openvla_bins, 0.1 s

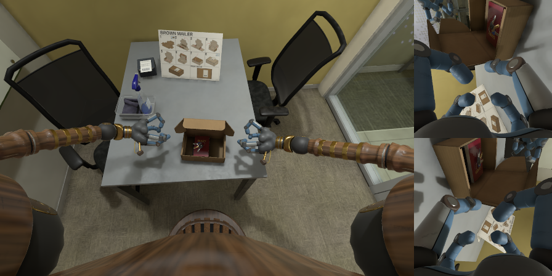R 172 1 966, -84 -11 53, -4 -96 -27, 32, tips 0 -18 178, 34 0 132, 0 34 132, -35 0 132. L -205 -26 980, 88 1 47, -15 95 28, 33, tips 0 18 177, 35 0 132, 0 -35 132, -34 0 132. Base. Head 0 62. Camera 1005, 0 -47 -88

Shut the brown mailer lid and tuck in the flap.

131 126 128 128 130 115 42 128 128 128 128 128 128 128 128 128 128 128 128 125 126 128 129 128 143 43 128 128 128 128 128 128 128 128 128 128 128 128 128 128 128 128 128
